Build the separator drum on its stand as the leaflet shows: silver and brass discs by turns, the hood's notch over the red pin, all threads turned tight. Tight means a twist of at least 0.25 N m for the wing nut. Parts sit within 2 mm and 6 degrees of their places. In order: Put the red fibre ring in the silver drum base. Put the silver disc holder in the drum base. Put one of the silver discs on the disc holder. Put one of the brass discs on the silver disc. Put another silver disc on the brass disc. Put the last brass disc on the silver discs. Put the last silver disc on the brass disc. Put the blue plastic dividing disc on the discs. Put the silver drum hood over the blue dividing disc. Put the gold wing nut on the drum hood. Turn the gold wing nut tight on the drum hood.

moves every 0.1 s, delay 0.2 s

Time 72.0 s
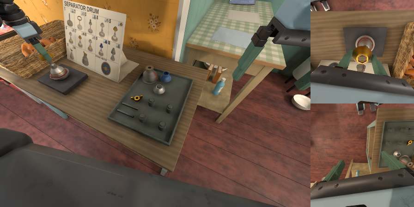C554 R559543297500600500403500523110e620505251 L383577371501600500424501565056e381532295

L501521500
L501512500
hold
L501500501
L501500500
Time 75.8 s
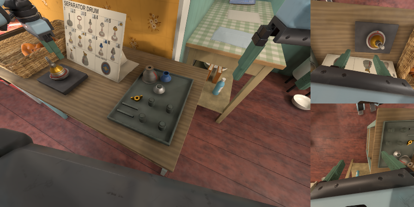C554 R559543296500600500403500523110e620505251 L404571368500600501419499558068e381529295

L553505491500493499500
L554506490499494499500
L553506491499494500500
L552506491500493500500e519498514
L554505491500493499500e521497514
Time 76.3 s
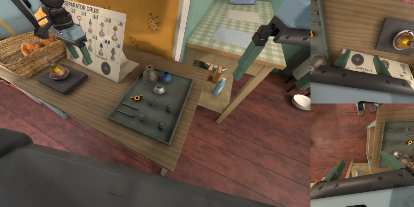C554 R559543296500600500403500523110e620505251 L433574362499600500412500548068e388529301

L553505491500493499500e524497515
L553506491500494500500e526499515
L552505491500494500500e529498515
L552505491500493500500e531500515
L552505491500493499500e533500515
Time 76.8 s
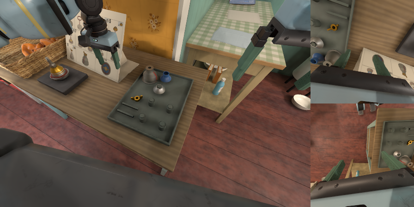C554 R559543297500600500403500523110e620505251 L461577357499600500407499536068e402528309

L553506491500494499500e536499513
L553506491500494500500
L553505490500493500500
L551507490500493499500
L548511492501494499500e539503506
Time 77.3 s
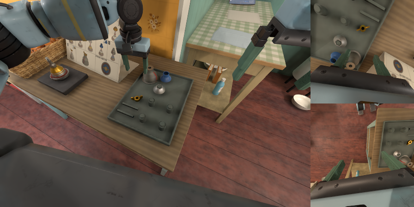C554 R559543297500600500403500523110e620505251 L489580352499600500403499524068e422528316

L539518494501496500500e534505504
L527526495500497500500
L515528497
L506524499
L501517500
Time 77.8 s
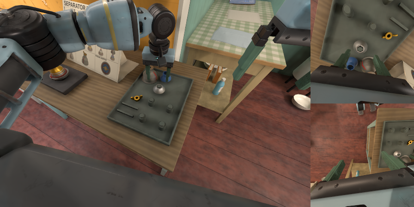C554 R559543296500600500403500523110e620505251 L507590348500600500401500516068e437533317

L500508500
hold
hold
L500500500500499500500
hold
hold
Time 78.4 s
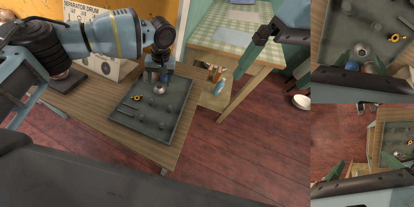C554 R559543296500600500403500523110e620505251 L508595348500600500401500516068e438535317

L501510501
L501519501
L500522501
L500518501
L500511500
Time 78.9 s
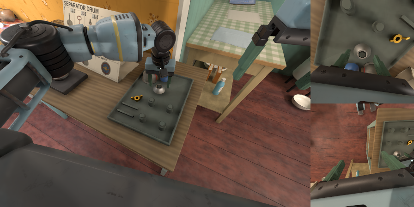C554 R559543296500600500403500523110e620505251 L508600348500600500401500516068e438539318

hold
hold
L500500500500500500484
hold
hold
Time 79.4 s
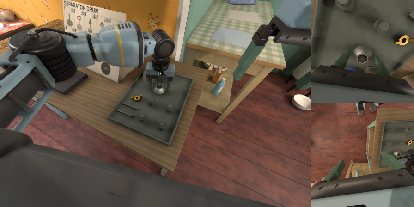C554 R559543296500600500403500523110e620505251 L508604348500600500401500516064e438540318

hold
hold
L500500500500500500494
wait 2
L500485500e500488500
L499469500
L494457501500501500500
L486455502500502500500
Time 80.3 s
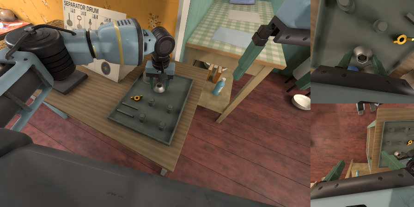C554 R559543296500600500403500523110e620505251 L508598348500600500401500516056e438536317

L472461505500504500500
L459473507500505500500e466486496
L450485508500506500500e458490493
L448492509499507500500
L447494510499507500500
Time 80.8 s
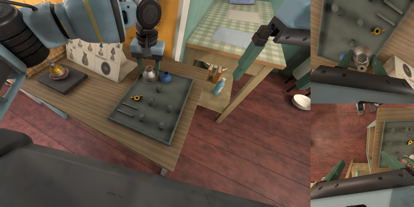C554 R559543296500600500403500523110e620505251 L491580351500600501403500523056e423528316

L447495509500506501500
L446495509500506501500
L446494509500507501500e466499486
L446495510500507500500e468497483
L447495510500507500500
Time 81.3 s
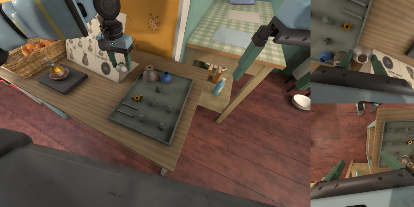C554 R559543297500600500403500523110e620505251 L463578357500600500406500535056e403529309

L447495509500506501500
L448493509500506501500
L446494509500507500500
L446495509500507500500
L447495509500506501500e485499488
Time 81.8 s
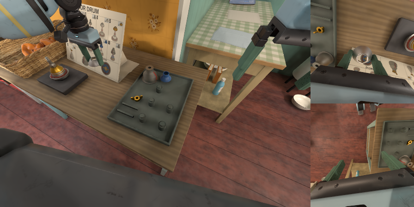C554 R559543297500600501403500523110e620505251 L434575362500600500412500547056e388529301

L447495509500506501500e487498489
L447494509500507500500e489498490
L448494509500507500500e492498492
L446495509500507501500
L448498509500507501500
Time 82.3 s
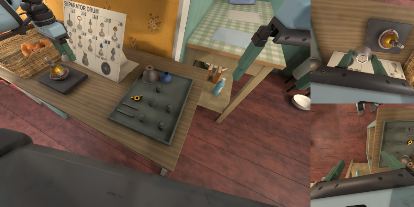C554 R559543296500600500403500523110e620505251 L406572367501600500418501558056e381529295

L451506509500506501500
L456515508500505501500
L473524505
L490530502501501500500
L499528500501501500500
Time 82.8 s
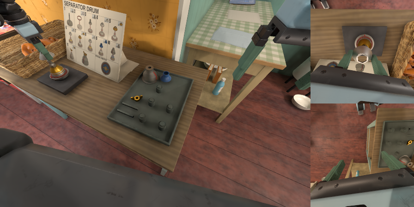C554 R559543296500600501403500523110e620505251 L383577372500600500424500565056e381531296

L501521500
L501511500e499499500
Le500499500
hold
L500501500
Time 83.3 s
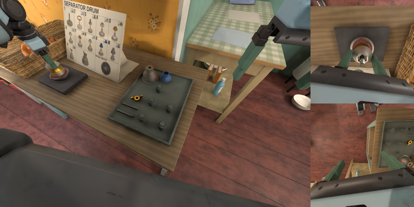C554 R559543297500600500403500523110e620505251 L382586372500600501425500566056e380535295

hold
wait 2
L501501500
L501503500
L500505500
L500505500
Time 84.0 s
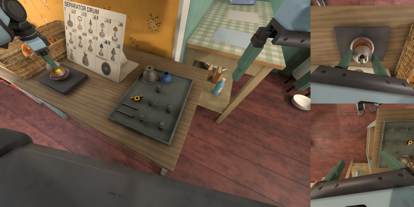C554 R559543297500600500403500523110e620505251 L383587372500600501425500566056e380535295

L500505500500501500500
L500505500
L500505500
L500505500
L500505500
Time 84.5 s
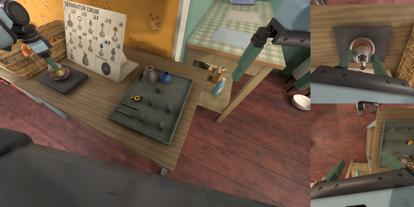C554 R559543297500600500403500523110e620505251 L383590372500600501425500567056e380536295

L500505500
L500504500
hold
hold
L500501500499500500512
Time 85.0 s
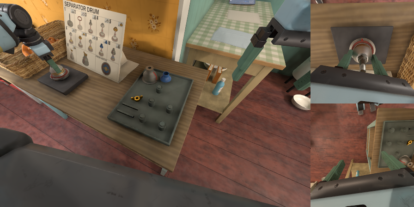C554 R559543297500600501403500523110e620505251 L383592372500600501425500566056e380537295

hold
L500501500
hold
L500492500
L500478500
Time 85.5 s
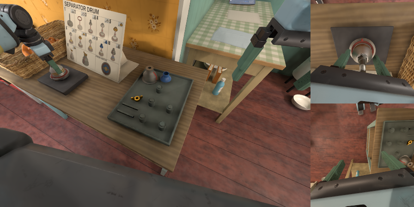C554 R559543297500600500403500523110e620505251 L383592372500600500425500567068e380537295

L501463500
Re499500500 L502453500e503480501
L513456498500499500497
L531470496500497500500
L546486495500497500500
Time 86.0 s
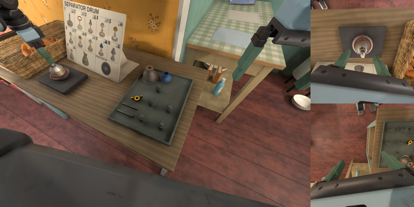C554 R559543297500600500403500523110e620504251 L385573371500600500425500566065e381529295

L552496494500497500500
L554500493500497500500e506498506
L554500493500496500500e508496506
L554500493500496500496e512496510
L554500494499497499500e516497513
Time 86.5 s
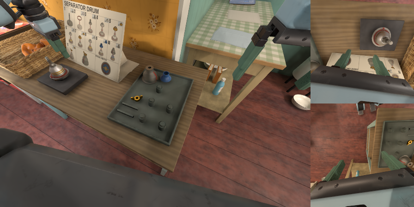C554 R559543297500600500403500523110e620504251 L411569368499600501421499561065e384528297

L554500494499497499500e517497512
L554500494500497499500e519496513
L554501493500497500497
L554500493500497500500
L555500493500496499500
